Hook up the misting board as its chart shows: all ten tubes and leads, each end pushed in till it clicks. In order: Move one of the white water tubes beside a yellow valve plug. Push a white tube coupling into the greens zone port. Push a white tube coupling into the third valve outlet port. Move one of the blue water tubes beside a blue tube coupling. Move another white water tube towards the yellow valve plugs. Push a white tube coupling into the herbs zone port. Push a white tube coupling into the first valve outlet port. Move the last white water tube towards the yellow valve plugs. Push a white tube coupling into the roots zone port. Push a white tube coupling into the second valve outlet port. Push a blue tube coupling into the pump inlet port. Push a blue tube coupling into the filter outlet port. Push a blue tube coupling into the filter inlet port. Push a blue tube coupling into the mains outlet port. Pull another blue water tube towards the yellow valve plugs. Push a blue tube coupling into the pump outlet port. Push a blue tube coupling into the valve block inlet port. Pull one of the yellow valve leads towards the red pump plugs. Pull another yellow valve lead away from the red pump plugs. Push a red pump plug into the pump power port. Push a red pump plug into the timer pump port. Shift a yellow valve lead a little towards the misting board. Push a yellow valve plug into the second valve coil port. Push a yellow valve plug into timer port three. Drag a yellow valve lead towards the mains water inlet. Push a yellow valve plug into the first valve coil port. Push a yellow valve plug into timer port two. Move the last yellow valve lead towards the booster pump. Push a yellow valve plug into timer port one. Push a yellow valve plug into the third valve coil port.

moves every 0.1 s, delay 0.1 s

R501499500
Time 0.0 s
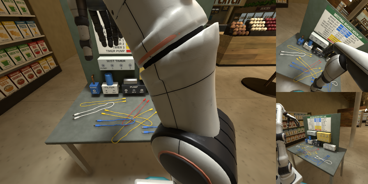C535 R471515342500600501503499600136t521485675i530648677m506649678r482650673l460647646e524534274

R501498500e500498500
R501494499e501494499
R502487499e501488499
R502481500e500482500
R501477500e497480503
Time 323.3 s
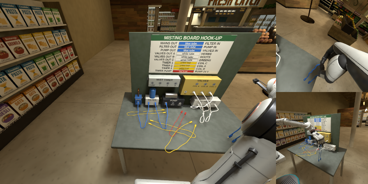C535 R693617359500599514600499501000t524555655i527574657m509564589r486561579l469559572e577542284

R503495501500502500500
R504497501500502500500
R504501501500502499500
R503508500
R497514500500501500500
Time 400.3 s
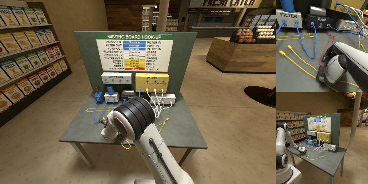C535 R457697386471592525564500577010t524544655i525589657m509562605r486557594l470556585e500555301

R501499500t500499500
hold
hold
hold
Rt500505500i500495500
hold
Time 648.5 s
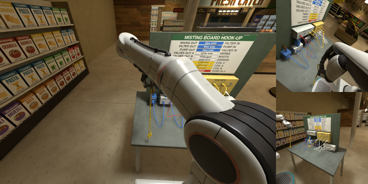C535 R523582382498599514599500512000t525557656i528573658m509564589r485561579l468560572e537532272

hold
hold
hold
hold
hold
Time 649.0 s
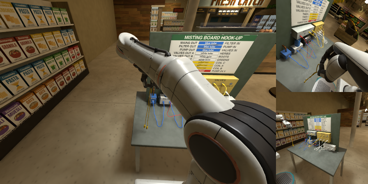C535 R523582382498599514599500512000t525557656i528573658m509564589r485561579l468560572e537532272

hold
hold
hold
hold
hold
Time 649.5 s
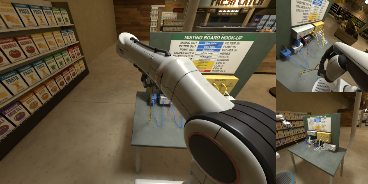C535 R523582382498599514599500512000t525557656i528573658m509564589r485561579l468560572e537532272

hold
hold
hold
hold
hold
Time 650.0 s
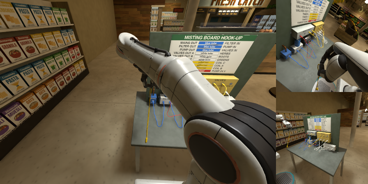C535 R523582382498599514599500512000t525557656i528573658m509564589r485561579l468560572e537532272

hold
hold
hold
hold
hold
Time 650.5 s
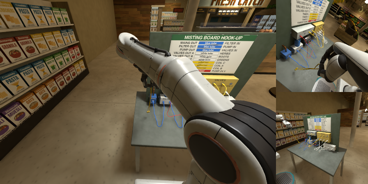C535 R523582382498599514599500512000t525557656i528573658m509564589r485561579l468560572e537532272

hold
hold
hold
hold
hold
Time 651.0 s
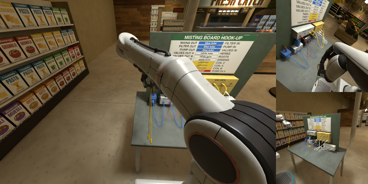C535 R523582382498599514599500512000t525557656i528573658m509564589r485561579l468560572e537532272

hold
hold
hold
hold
hold
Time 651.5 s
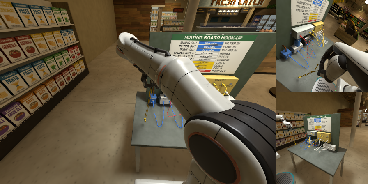C535 R523582382498599514599500512000t525557656i528573658m509564589r485561579l468560572e537532272

hold
hold
hold
hold
hold
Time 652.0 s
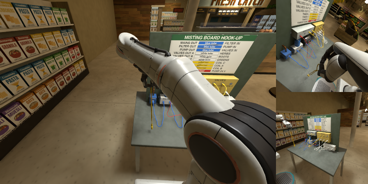C535 R523582382498599514599500512000t525557656i528573658m509564589r485561579l468560572e537532272

hold
hold
hold
hold
hold
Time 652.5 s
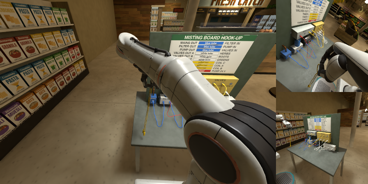C535 R523582382498599514599500512000t525557656i528573658m509564589r485561579l468560572e537532272

hold
hold
hold
R500508501
R499517504
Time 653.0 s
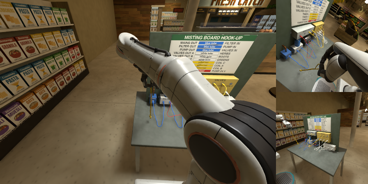C535 R523583382498599514599500512000t525557656i528573658m509564589r485561579l468560572e537532273

R500521507
R501519507t501515492i502486491
R502515506t502517490i503483489
R502512506t502519489i503481487
R502508506t503521487i504479485
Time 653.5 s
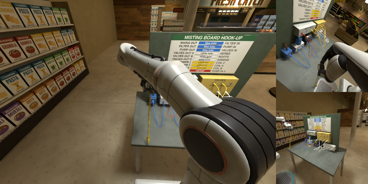C535 R523593386498599514599500512000t524557656i527573658m509564589r485561579l468560572e536533275

R501506505t503518490i504483488m500501499
R501504504t501513493i502487492r500501499l501500499
R501504503t501512493i502488492l501500500
R501504503
R501504503m500500501r500500501
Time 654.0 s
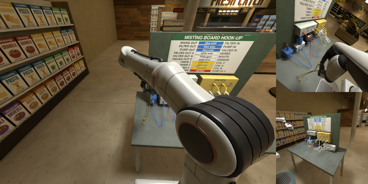C535 R523596389498599514599500512000t524557656i527573658m509565588r486562578l468560571e535533278

R501503502
R501503501
R501504501
R501505501
R501505501
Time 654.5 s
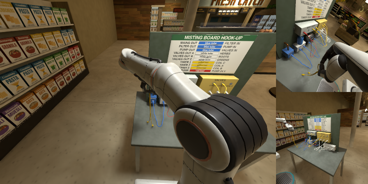C535 R523599390498599514599500512000t524557656i527573658m509565589r486562579l469560572e535534279

R501504500
R501502499
R501500499
hold
hold
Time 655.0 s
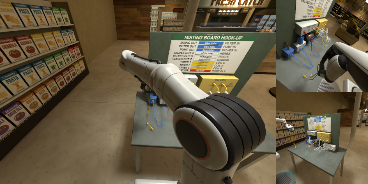C535 R523600390498599514599500512000t524557656i527573658m509565589r486562579l469560572e535534279

hold
hold
R500500499
hold
hold
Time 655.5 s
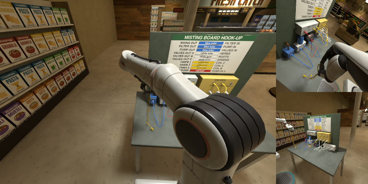C535 R522600390498599514599500512000t524557656i527573658m509565589r486562579l469560572e535534279

hold
hold
R510497496
R519494494
R527493491
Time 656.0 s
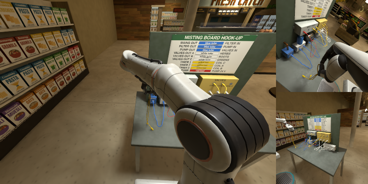C535 R526599389498599514599500512000t524557656i527573658m509565589r486562579l469560572e536533277

R532495490t502515492i503486491
R537498489t503517490i504483489
R540501489t503519489i504481487
R541504489t503522487i504480485
R541507490t504524486i505478484
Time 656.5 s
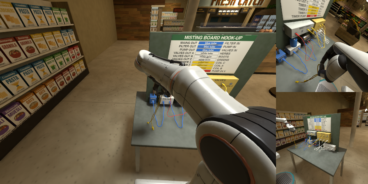C535 R546599384497599514599501512000t525557656i527573658m509565589r486562579l469560572e542531267

R541511490t504525485i505477483
R540514490
R538517490
R537518491
R536521491
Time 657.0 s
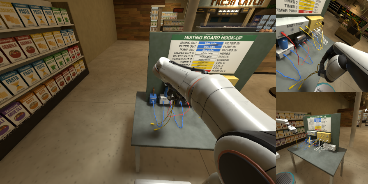C535 R567608380497599514599501512000t524557656i527573658m509565589r486562579l469560572e544531260

R535523491
R534525492
R533525493
R532527493
R531528493
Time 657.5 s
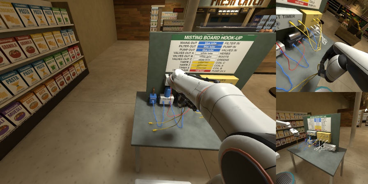C535 R585622376497599514599501512000t524557656i527573658m509565589r486562579l469560572e544531260

R530529494
R529530494
R528532494
R527533495
R525533496
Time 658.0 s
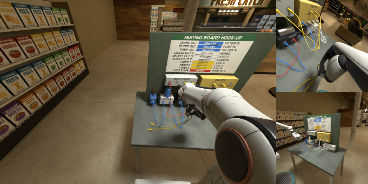C535 R601639374497599514599501512000t524557656i527573658m509565589r486562579l469560572e545531266

R523535496
R521536496
R519537496
R518538496
R516539496
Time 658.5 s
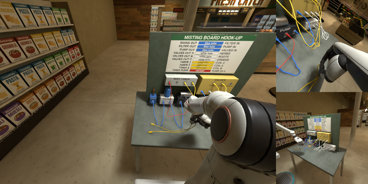C535 R612658372498599514599501512000t524557656i527573658m509565589r486562579l469560572e551533278

R515540496
R513540496
R511541497
R510540498
R508535499
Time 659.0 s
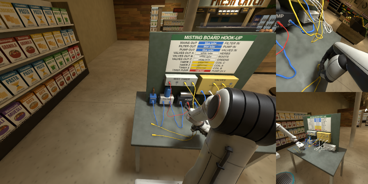C535 R619681370498599514599501512000t524557656i527573658m509565589r486562579l469560572e559539293

R506531500
R504526501
R502521501
R501516502
R501513501
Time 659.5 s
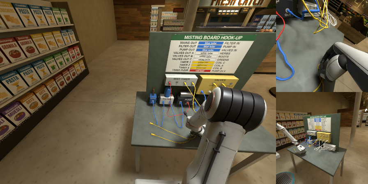C535 R622694371498599514599500512000t524557656i527573658m509565589r486562579l469560572e565545303

R500507500t503521488i504480486m500500499r500500499
Rt503517490i504484489m500500498r499501498l500501499
Rt502512493i503488492
Rr500500499
Rm500500501r500499501l501499501
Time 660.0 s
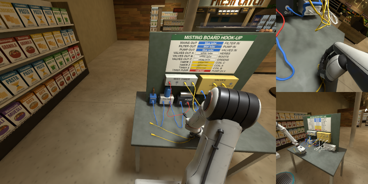C535 R622696371498599514599500512000t528556656i532573658m509565587r485562578l468561571e566547304

hold
hold
R499499500m500500501
hold
hold
hold
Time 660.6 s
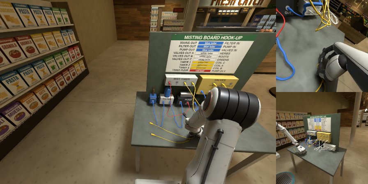C535 R622696371498599514599500512000t529556656i533572658m509565589r485561579l468560572e566547304

Rt496510496i495491494m500499502r500499501l501499501
Rt495495509i493505505m500498507r500497504l501500504
Rt494474516i493527514m499498512r500497509l501498506
Rt495466515i494537515m499500509l501498507
Rt493463511i495534511m500500508r500499504
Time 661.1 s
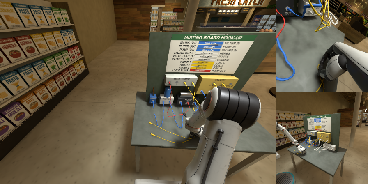C535 R622694372499599515599499512001t524551664i525586667m509562599r486558586l469558577e565546303

R499509498t495465505i496529506m500499506r500500503
R500512497t495473501i497524503m500499504r500500503l500500502
R500513497t498481499i497521502r500500503l500500502
R501512497t497487499i497519502r500500503l500500502
R502511497t498492499i498519502r500500503l501500502
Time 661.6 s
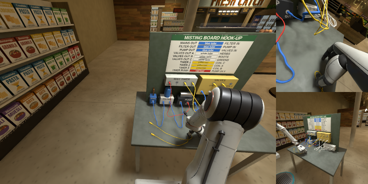C535 R623692372500599515599498512047t518517669i521608673m509562606r486558591l469557582e565545303

R503509497t497494499i498517502r500499502l501499501
R503508497t498497498l501499501
R503506497t500500499i499512501
R503503497t505508504i500509501l500499501
R502499498t505509506i500504501
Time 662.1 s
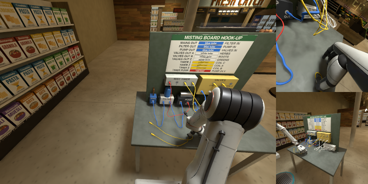C535 R624692372501599514599497512058t516512667i520621675m509562606r486557594l470556584e565545302

R500494499t500509504i500499500
R500487499t500510500i501492499l501500500
R498481500t501507499i501489499
R495475500t502502500i501491499
R491472500t501499501
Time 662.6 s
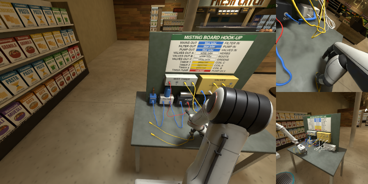C535 R624686371499599514599500512042t520525672i521614675m509562606r486557594l470555584e562541296

R487471500
R486473500t499499500
R491483499t499500500
R496495500t500501500
hold
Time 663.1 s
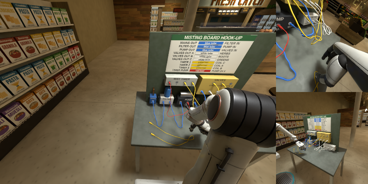C535 R619673371499599514599499512042t519523673i521611674m509562606r486557594l470555584e557537289

Rt500501500
Rt502499500i500497495
R495500501500498501500t502502495i501491485
R487500503500494502500t502508486i502488484
R476501507501488503500t502511483i502490490
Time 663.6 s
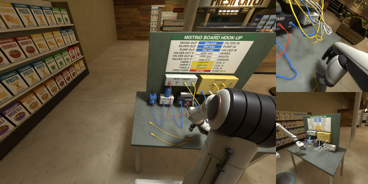C535 R617674372497599514599501514035t522526670i522603663m509562606r486557594l470555584e556537288

R467501510501483505500t502509488i502492496
R460502511501480506500t502507495i501497499
R457503513502478506500t499496503i500498499
R456504513503477505500t499503501i501491497m500500497r500501497l500501498
R457504513503478505500t500498499i500498500m500501500r500501500l500500501
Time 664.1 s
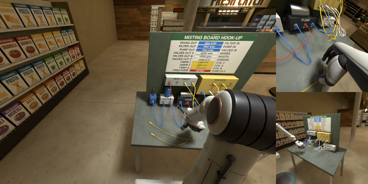C535 R597675378485598512588508547021t523535657i524594656m509562605r486557594l470555584e553535285

R465503510503482505500t501500497m500500501r500500501l500500501
R474502508503487504500t501503499
R478503506502489503500
R478504505502490503500
R482503505502491502500
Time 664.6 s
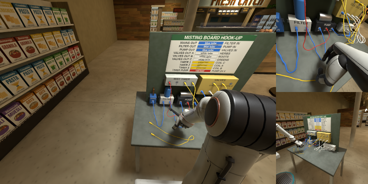C535 R580677383477597511571509570016t524540655i525592656m509561605r486557594l470555585e552535285

R486502504502493502500
R488502503502494502500
R489502502501495502500
R489501502501495501500
R489500502501495501500
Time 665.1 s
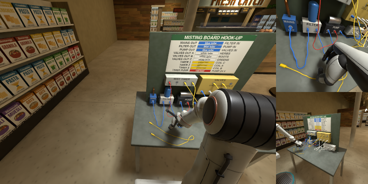C535 R572678385473596510562509578016t524540655i524592656m509561605r486557594l470555585e552536287

R489500503501495502500
R489501503501494502500
R483503505501491502500
R469505509503485503500
R458507512505480503500
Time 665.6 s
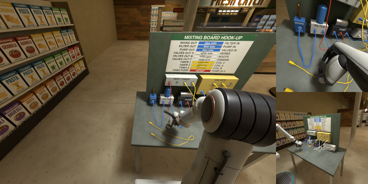C535 R564679387470595508550509586016t524540655i524592656m509561605r486557594l470555585e552537290

R455508513507479503500
R458510512507480503500
R464511510506483504500
R473511508505487504500
R481510505503492503500
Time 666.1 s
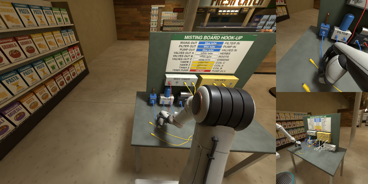C535 R542685393463593505516501599015t524540655i524592656m509561605r486557594l470555585e553542301

R489508502501496502500
hold
hold
R500499499501500500500
hold
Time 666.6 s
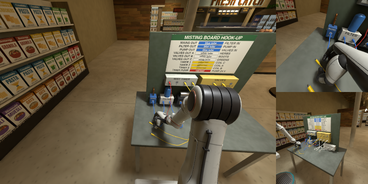C535 R537688394461592504510500600015t524540655i524592656m509561605r486557594l470555585e553544304

hold
R498500502501508501500
R496501504501515502500t501506498i501495498m500500498r500500498l501500499
R495503504501518503500t500502500i500498501m500501500r500500499l501500500
R495503504501518502500t500504498i500496499m500501500l500500499
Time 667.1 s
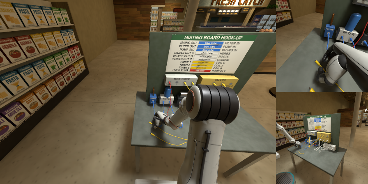C535 R536688396460591511524499597011t525543654i525590655m509561604r486557593l470555584e550544304

R495503504501517502500t500498501i500500501m500500501r500500501l500500501
R494503503501517502500t500501499i500497499l501500500
R495504504502517502500t501509497i502490496m500500496r500501497l500501497
R494506504502517502500t500502500i500498500m500501500r500500499l500500499
R496509502501513501500t499498502i499504502m500500502r500500501l500500501
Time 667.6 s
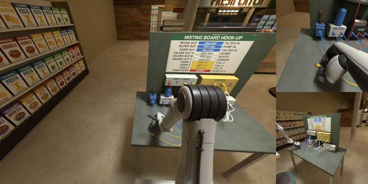C535 R533690400461588526554499584002t525549652i526583654m509562602r486558592l470556583e543545307

R498512500500507500500
R499512500
R500509500t500499500
R500506499
hold
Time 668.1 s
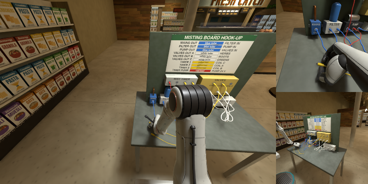C535 R532696401463588529561499579010t524544655i525589657m509562606r486557594l470556584e541548311

hold
R501499499
hold
Rt500505500i500495500
hold
Rt500504500i500495500
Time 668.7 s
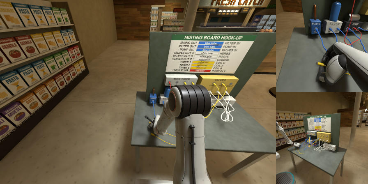C535 R532696401463588530561499579005t524548655i525586657m509562605r486557594l470556584e541548312

Rt500503500i501495500
Ri501495500
Rt500503500i501495500
Rt500503500i500495500
Rt500499500i500499500
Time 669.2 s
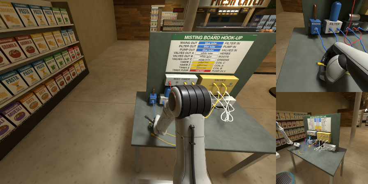C535 R532696401463588530561499579000t524551655i526580657m509562605r486557594l470556584e541548312

R500500499t500502499i500497498m500500499r500500499
Rt501505498i501494497m500500496r500500496l500500496
Rm500499495l501501496
R500500499m500500495r500500496l501501496
Rm500500495r500500496l501501497
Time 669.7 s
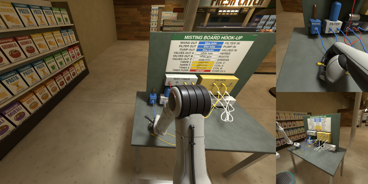C535 R532696401463588530561499579000t524551655i526578657m509561600r486557589l470557580e541548312

Rm500500496r500500496l501501497
R500501499m500500496r500501496l500501497
Rm500500496r500501496l500501497
R500500499m500500496r500501496l500501497
Rm500500496r499501496l500501497
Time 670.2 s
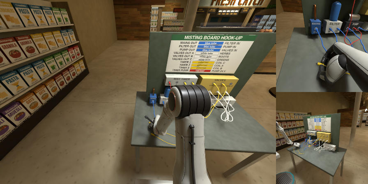C535 R532696401463588530561499579000t524551655i526578657m509562593r486558583l470558575e541548312

hold
Rm500502498r499502498l500501498
hold
R500499499t501510495i502490495m500501501r500501501l501499501
R500498499t502518491i503483490m500500502r500500502l501499502
R500494500t503524487i504478486m500500501r500501501l501499501
